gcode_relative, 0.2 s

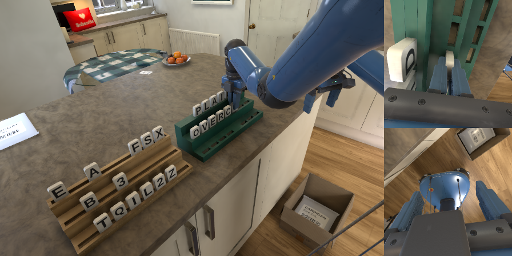R 446 -121 115, 4 1 -100, 0 -100 -1, 94. L 625 132 93, 0 0 -100, -90 -44 0, 11. Base. Camera -85 509 549, 79 -21 -57, -31 -95 -8

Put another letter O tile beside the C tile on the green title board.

T2 G91 G1 X0.0 Y0.0 Z0.0 A0.0 B0.0 C0.0 S29.8
